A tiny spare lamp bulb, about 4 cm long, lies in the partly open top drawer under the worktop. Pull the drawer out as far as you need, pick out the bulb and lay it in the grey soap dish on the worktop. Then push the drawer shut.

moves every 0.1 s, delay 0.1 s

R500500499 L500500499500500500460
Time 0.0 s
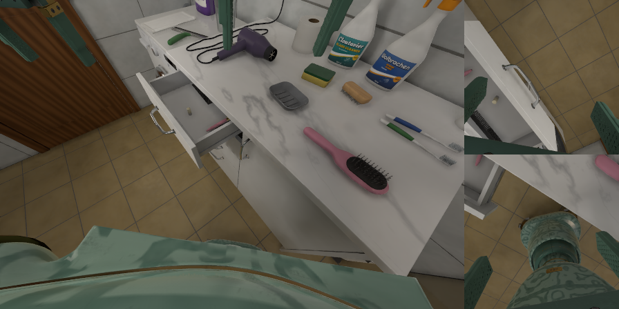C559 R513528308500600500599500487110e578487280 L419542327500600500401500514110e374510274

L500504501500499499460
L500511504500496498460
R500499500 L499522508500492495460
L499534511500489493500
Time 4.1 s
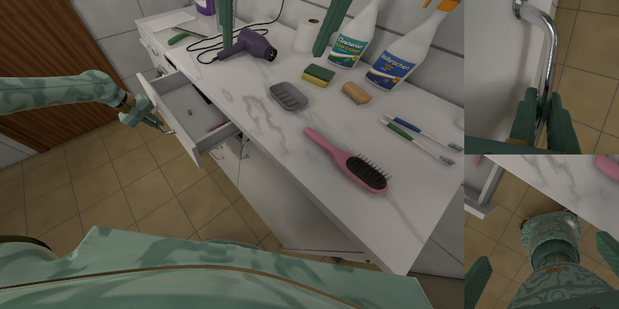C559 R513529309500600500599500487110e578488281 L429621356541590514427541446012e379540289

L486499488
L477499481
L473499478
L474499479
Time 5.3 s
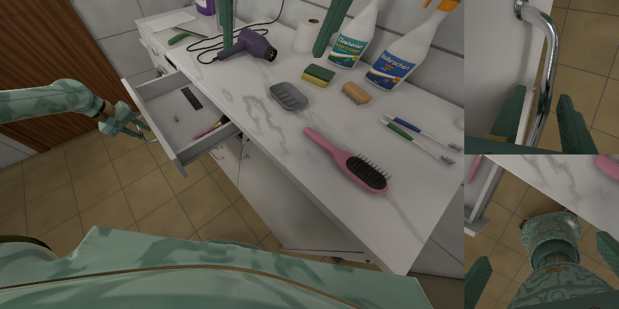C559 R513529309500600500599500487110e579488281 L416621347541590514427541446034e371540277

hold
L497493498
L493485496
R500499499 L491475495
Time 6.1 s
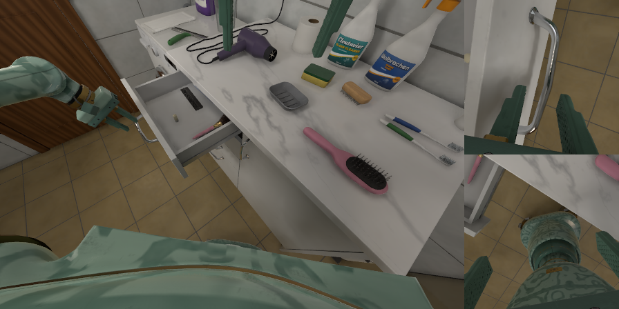C559 R513529309500600500599500487110e579488281 L411604345541590514427541445036e368537270

L514456509499498506500e505485511
L524464515498496510500e513479526
L531474520497495513500e522476538
L535482523497495515500e529475542
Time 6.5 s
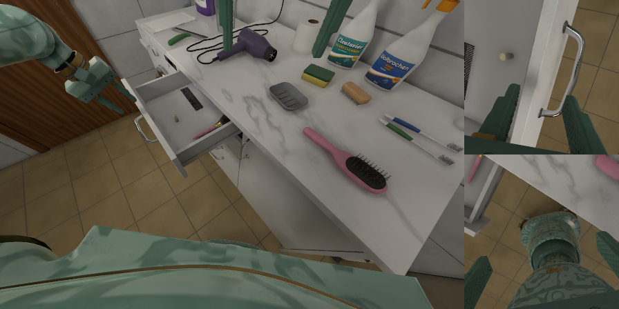C559 R513529309500600500599500487110e579488281 L417588349532594514426534442046e370531275

L536485523497494516500e537473545
L536487523498494516500
L536492522498494515500
L531509519498495513500
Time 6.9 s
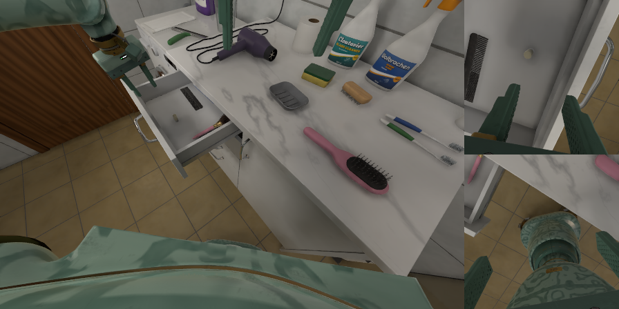C559 R513528308500600500599500487110e578487280 L434581360505599511426511434046e386519294

L524526515499496511500
L513538508500498506500
L504542501
L499534499500500500500
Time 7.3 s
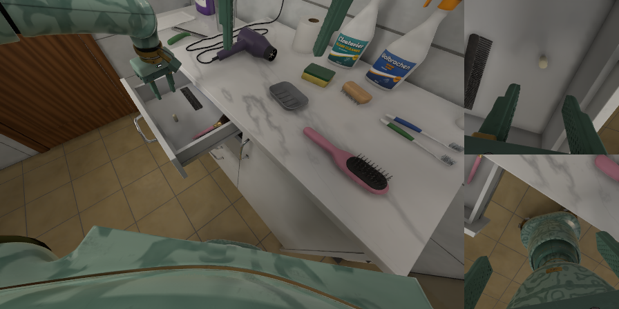C559 R513528308500600500599500487110e578487280 L443590365491599509429500430046e402519306

L499522499
L500511499
hold
hold
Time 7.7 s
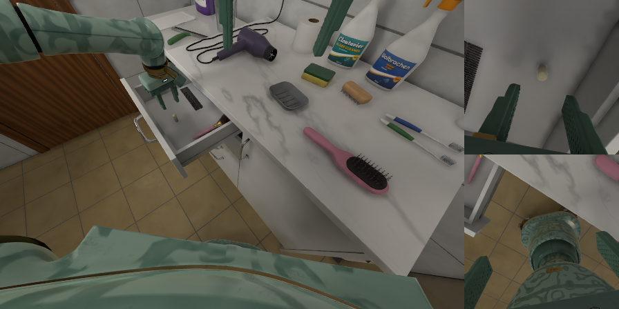C559 R513528308500600500599500487110e578487280 L443601365491599508429500430046e403525307

hold
hold
L499507500
L498516501
L497525503
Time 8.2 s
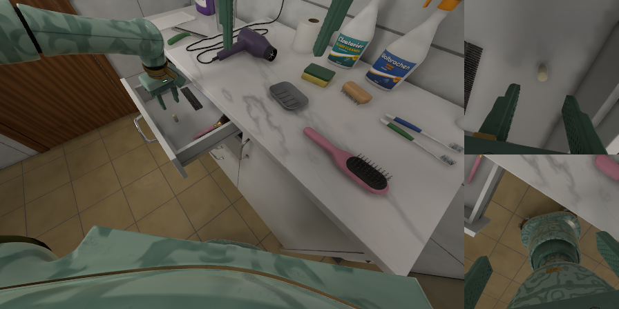C559 R513528308500600500599500487110e578487280 L443602365491599509429500430046e403525308

L497530504
L498529502
L498524502e505511503
L498519502
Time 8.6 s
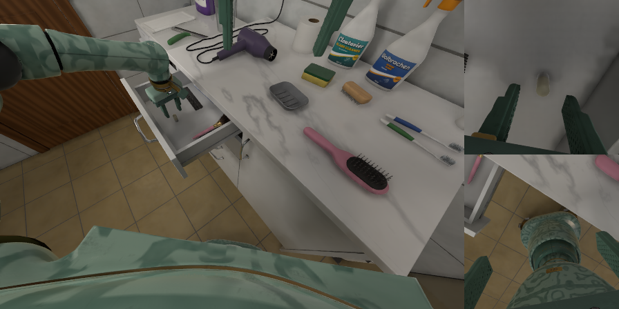C559 R513528308500600500599500487110e578487280 L442615367491599508429500430046e405532309

L499515500500500500468
L499508500
hold
L500500500
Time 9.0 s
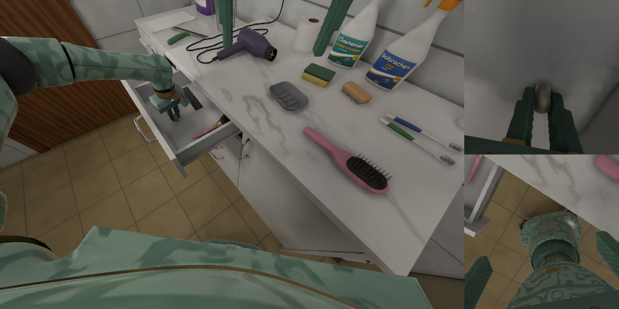C559 R513528308500600500599500487110e578487280 L441622367491599508429500430015e407536310

hold
hold
L500491499501500500497
L500479499
L501464499
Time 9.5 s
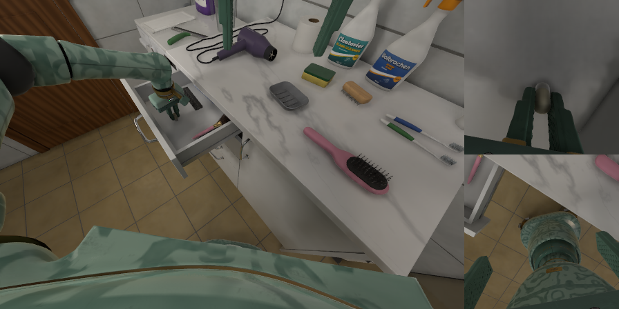C559 R513528308500600500599500487110e578487280 L441619367491599509429500430015e406535310

L501453499
L501447499
L501445499499500500500
L504445499499500499500e500472494
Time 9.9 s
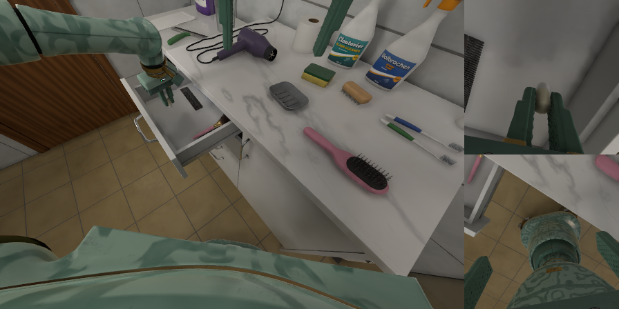C559 R513528308500600500599500487110e578487280 L442602367492599509429501430015e403525307

L509447498498499498500e505471495
L523454496495497495500e514478501
L538465495492495491500
L549479494490494489500
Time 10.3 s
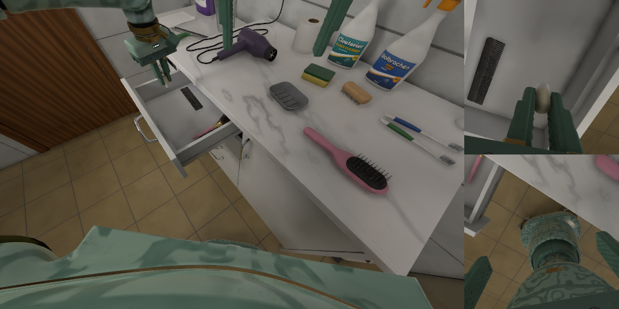C559 R513528308500600500599500487110e578487280 L447579366496600506430501428015e405514306

L555490493490493487500
L557496493490493486500e527514515
L557497493489493486500e525523514
L558498493489493486500e527527514
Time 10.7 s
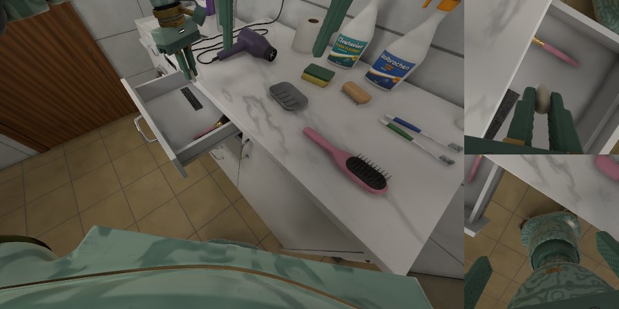C559 R513529309500600500599500487110e578488281 L473573363517598489439502421015e417515311

L558498494490493486500e527529512
L558498494491493485500e526530509
L557499494492493485500e527530507
L557500495492493484500e528530504
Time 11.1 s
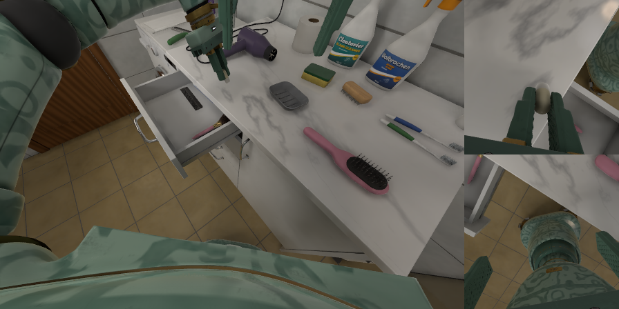C559 R513528308500600500599500487110e578487280 L495572360536590478447501415015e429527316

L558501495492493484500e528526501
L558501495493493484500e529524500
L557500496494492484500e529523499
L556500496494492484500e530521497
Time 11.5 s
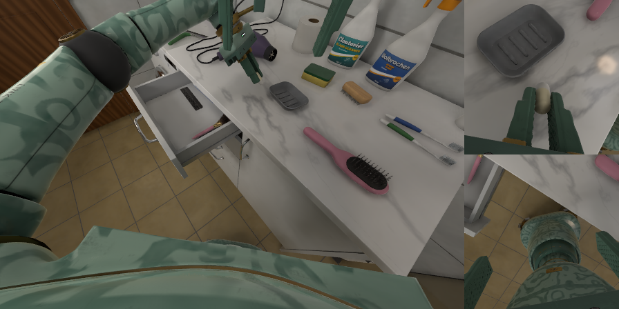C559 R513528308500600500599500487110e578487280 L524572358561574471457501410015e443539317

L552500496494493485500e531518495
L541500497496495488500
L528499499498496492500
L514499500
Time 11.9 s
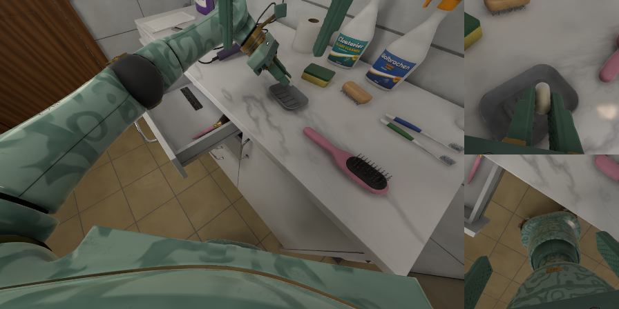C559 R513528308500600500599500487110e578487280 L544572356577558471465500406015e456546315

L504499500500499499500
hold
hold
L500507499
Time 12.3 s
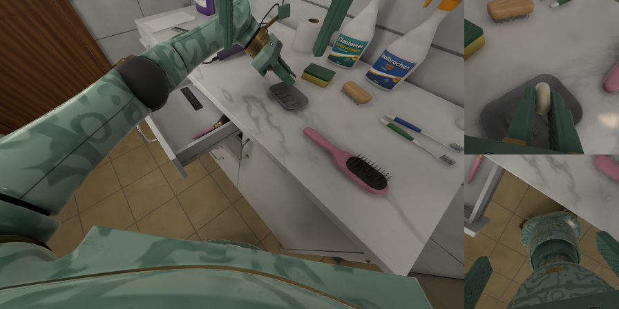C559 R513528308500600500599500487110e578487280 L546572356578556472467500406015e458547315

L500515499
L500519500
L500519500
L500519499
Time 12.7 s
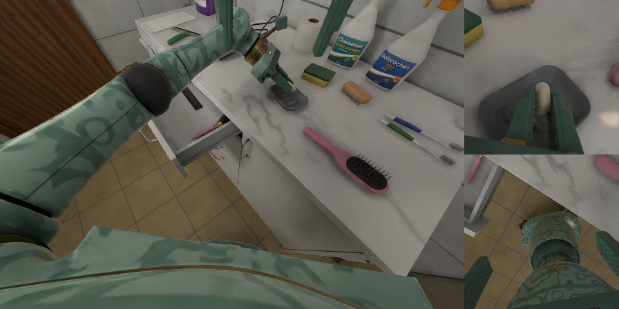C559 R513528308500600500599500487110e578487280 L546579356578556472467500406015e459549314

L499516499
L500509499
L500503500500500500517
hold
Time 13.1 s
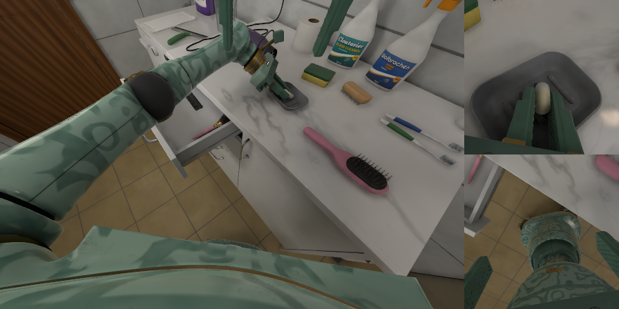C559 R513528308500600500599500487110e578487280 L546585356578556472467500406015e460553313

hold
hold
hold
hold
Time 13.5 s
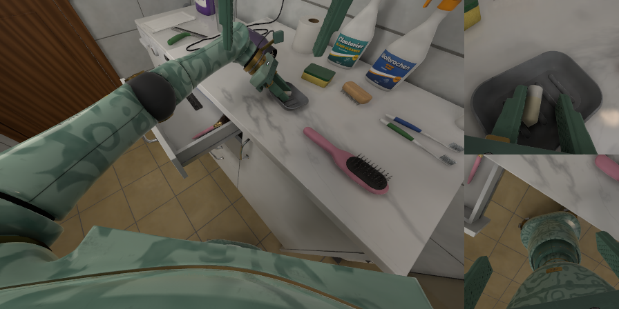C559 R513528308500600500599500487110e578487280 L546585356578556472467500406032e460553313

hold
hold
hold
hold
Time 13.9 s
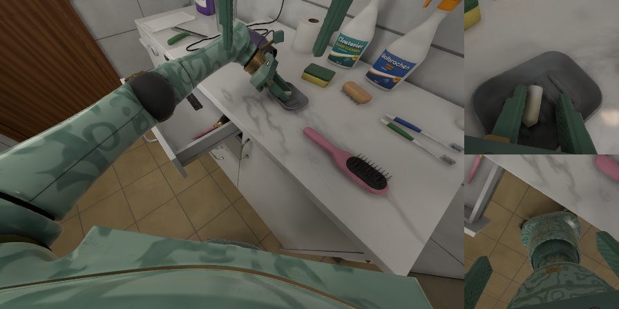C559 R513528308500600500599500487110e578487280 L546585356578556472467500406032e460553313

L500490499
L500480498
L497470493502500503500
L493463486503500508500
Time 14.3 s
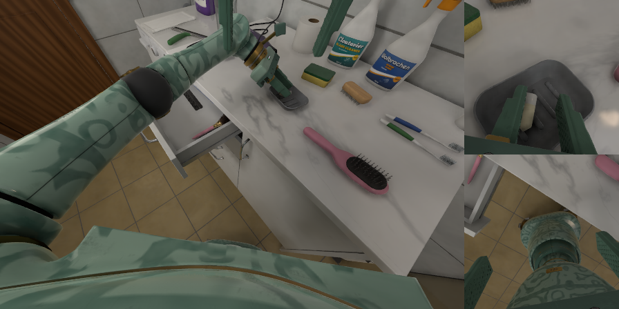C559 R513528308500600500599500487110e578487280 L546579356578557472467500406032e459551314

L487460478504499512500
L480464473504498513500e463470507
L466476474503494510500
L455488477501491506500
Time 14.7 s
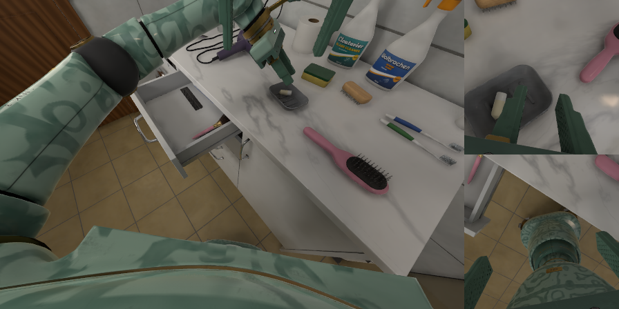C559 R513528308500600500599500487110e578487280 L539563346568571479470501405032e445541317

L449498480499489502500
L448504483498488499497
L448507485498488499500e437498481
L448508486498488499497e439484475
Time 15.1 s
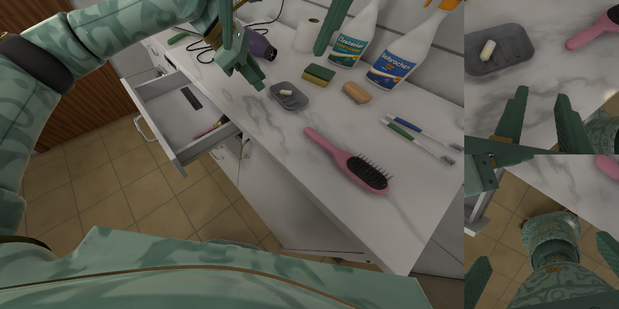C559 R513528308500600500599500487110e579487280 L517563338569572491487500401029e418539314

L447507486498488498500e440477468
L446507486498488498497e445479463
L447508487498488498500e449486459
L448510487498488498497e453496456
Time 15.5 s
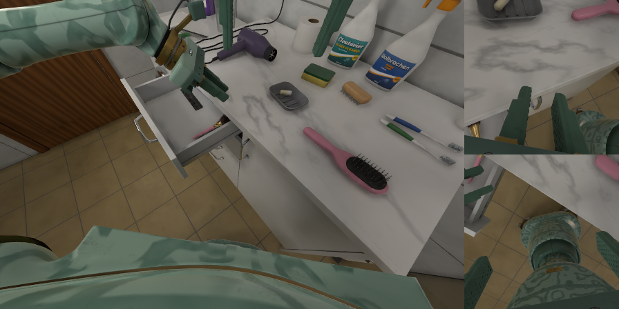C559 R513529309500600500599500487110e579488280 L494567333571570503506498400023e392531301

L449512487498488497500e459506454
L449513487498488496497
L448515486498488496500
L449515486498489496497
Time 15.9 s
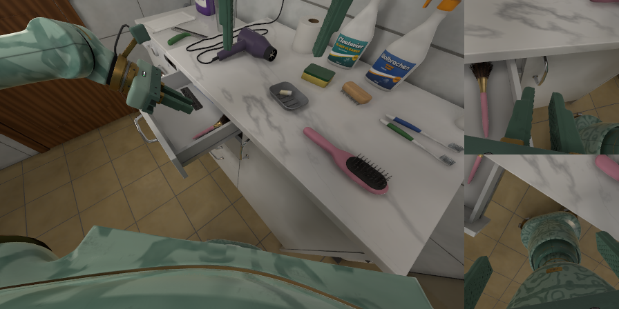C559 R513529309500600500599500487110e578488280 L474571328573567513522495403017e373533280

L449516487499489496500
L449516488499488496497
L449516487498488497500
L450518487498489496497e494507446
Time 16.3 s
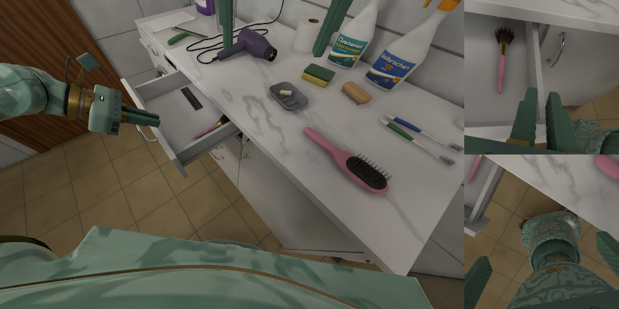C559 R513529309500600500599500487110e579488280 L449579322574562527541490409011e363538254

L457527489498490496500e498508456
L466537492499492497500e501507473
L480546497499495499500e499504493
L495551501e499504516
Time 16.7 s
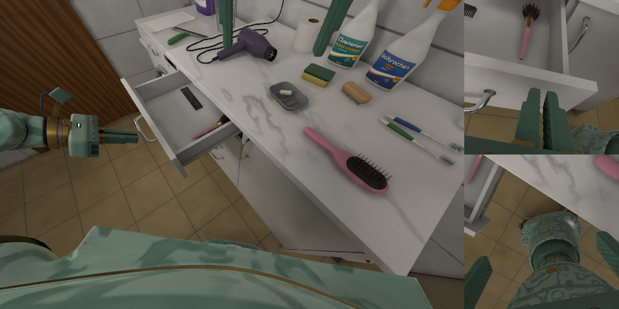C559 R513528308500600500599500487110e579487280 L433590318573558535552486415006e361540235

L505551505
L509547507500500500504
L511533508500500501504e503498538
L511520508500500502497
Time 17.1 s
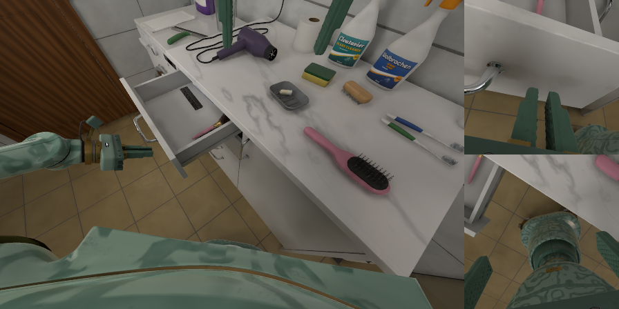C559 R513528308500600500599500487110e578487280 L434613320573558536553485416010e362542246

L508510505
hold
hold
hold
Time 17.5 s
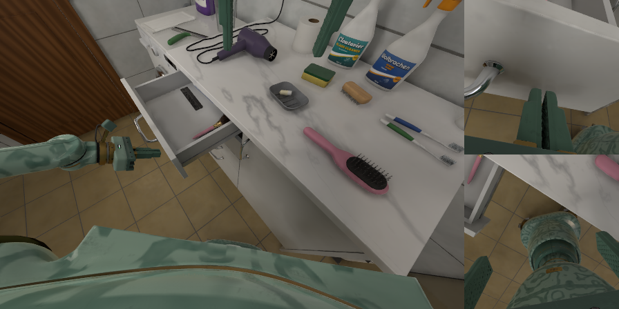C559 R513529308500600500599500487110e578488280 L437617322572559536553486416003e363541255

hold
hold
hold
L505499504
L511499508
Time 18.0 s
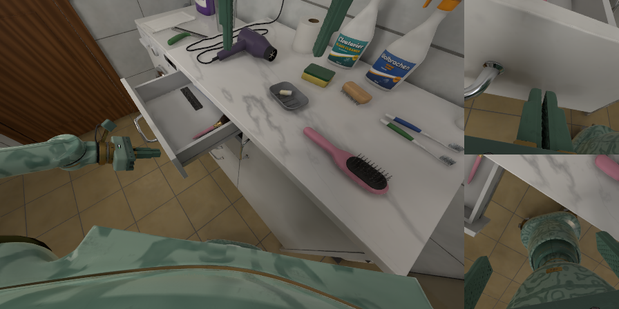C559 R513528308500600500599500487110e579488280 L437617322572559536553486416003e363541255

L515499511
L518499514e506503519
L526499520e509507527
L533499525e513508534
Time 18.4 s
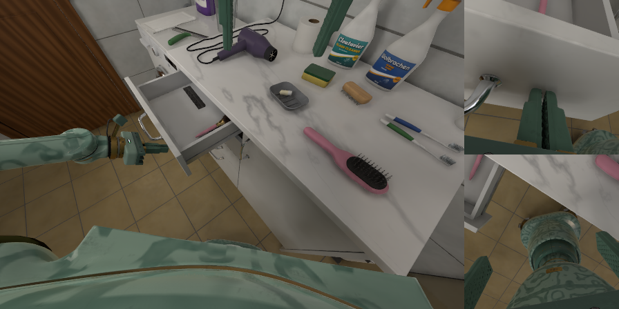C559 R513528308500600500599500487110e579488281 L443617327572559536553486416003e365542262

R501500501 L537499528e518505540
L537499528501499499500e522499543
L536499528
L536499528
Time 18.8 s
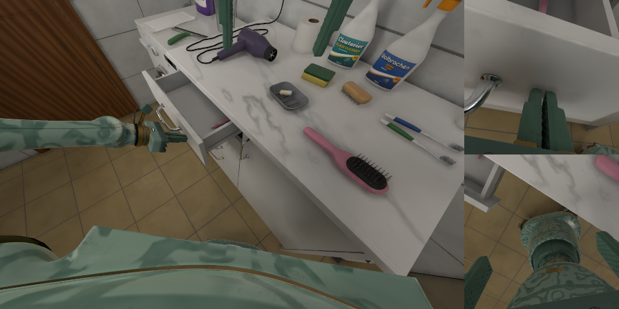C559 R513528308500600500599500487110e578487280 L460617339573558536553485417003e372544279

L536499528
L537499528
R501500500 L536499528
L535499527
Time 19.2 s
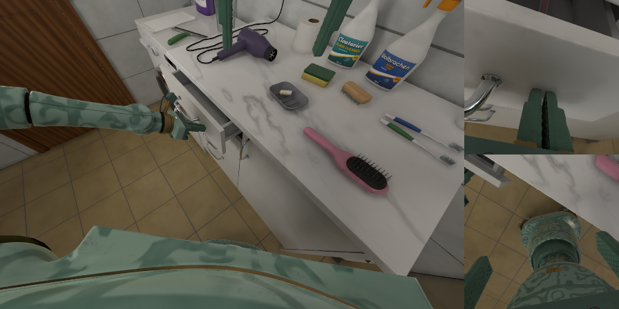C559 R513528308500600500599500487110e578487280 L476617351573559536553485417003e386542296

L534499526
L532500524
L524500518
L516500512
